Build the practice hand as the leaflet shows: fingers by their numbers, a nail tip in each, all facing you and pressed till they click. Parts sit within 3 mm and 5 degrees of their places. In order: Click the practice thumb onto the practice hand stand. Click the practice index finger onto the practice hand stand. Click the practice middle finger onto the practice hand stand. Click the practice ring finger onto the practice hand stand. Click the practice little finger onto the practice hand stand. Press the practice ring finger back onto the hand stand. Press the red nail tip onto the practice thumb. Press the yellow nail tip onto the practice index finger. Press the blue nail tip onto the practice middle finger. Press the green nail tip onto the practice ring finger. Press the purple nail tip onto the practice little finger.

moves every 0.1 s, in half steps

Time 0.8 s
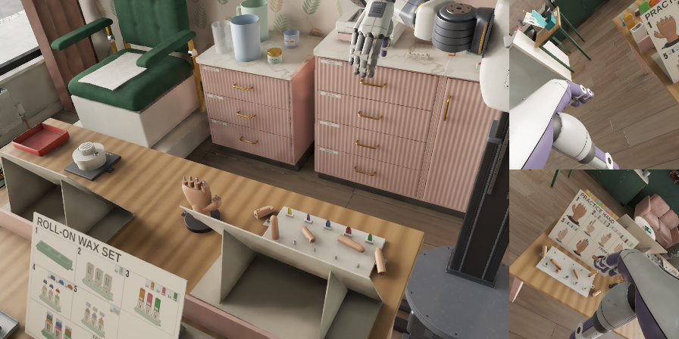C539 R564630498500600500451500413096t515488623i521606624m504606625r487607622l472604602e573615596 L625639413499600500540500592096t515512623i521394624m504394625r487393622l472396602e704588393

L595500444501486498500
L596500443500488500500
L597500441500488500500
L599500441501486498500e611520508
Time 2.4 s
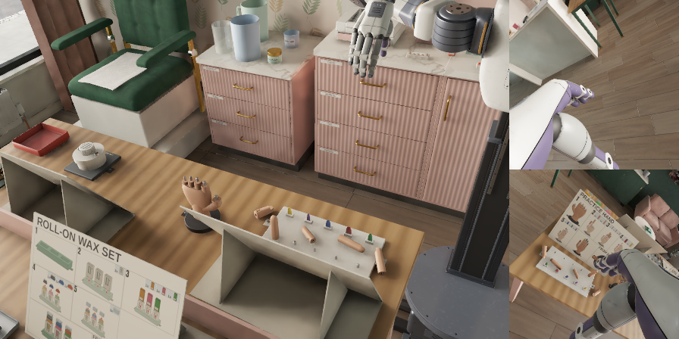C539 R564630498500600500451500413096t515488623i521606624m504606625r487607622l472604602e573615596 L675639384500600500516500599096t515512623i521394624m504394625r487393622l472396602e762604400

R500494500 L500494500e501488503
R502480501e500480500 L500480500e503476503
R500464500e498468499 L500464500e501466503
R500456500e495464496 L500458500e500464500
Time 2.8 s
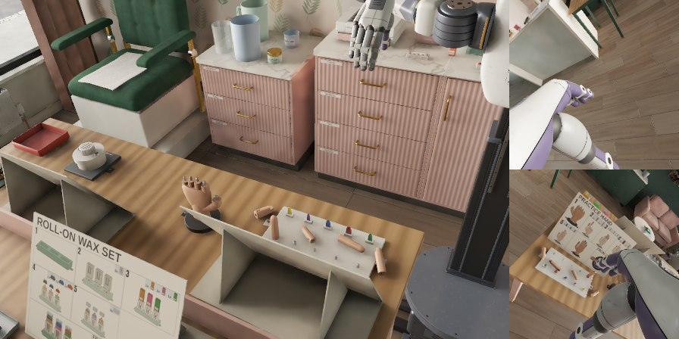C539 R564625499500600500451500413096t515488623i521606624m504606625r487607622l472604602e572611596 L675634384500600500517500599096t515512623i521394624m504394625r487393622l472396602e762599400

R500458500e495466496 L500460500e500464500
R500464500e498466499 L500464500e500466500
R500474500e503468503 L500472500e503468499
R500486500e508474507 L500484500e503476499
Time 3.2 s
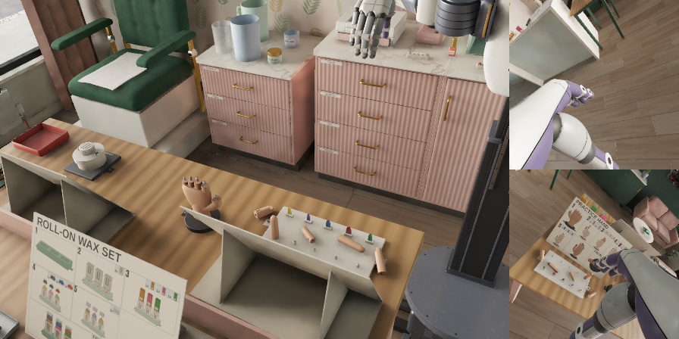C539 R564618498500600500451500413096t515488623i521606624m504606625r487607622l472604602e572604595 L675626384500600500516500599096t515512623i521394624m504394625r487393622l472396602e762592400

L500496500
hold
hold
hold
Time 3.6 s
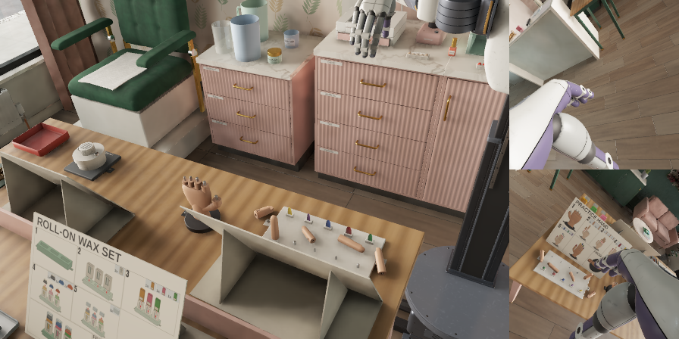C539 R564618498500600500451500413096t515488623i521606624m504606625r487607622l472604602e573603596 L675627384500600500516500599096t515512623i521394624m504394625r487393622l472396602e762591400

hold
B500494500
B500482500
B500467500
